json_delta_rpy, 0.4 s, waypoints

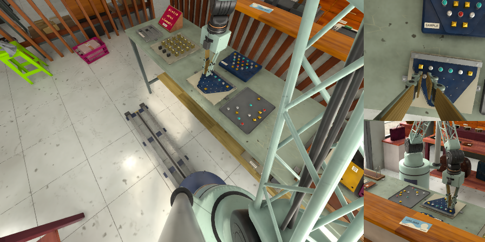R 658 437 909, 0 0 -100, -34 -94 0, 14. Camera 34 243 1457, 38 24 -89, 52 -85 0

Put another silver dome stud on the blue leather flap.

{"arm": {"position": {"x": -0.4, "y": -0.3, "z": -8.1}, "rotation": {"roll": 0.0, "pitch": -0.1, "yaw": 0.0}, "grip": 0.00}}
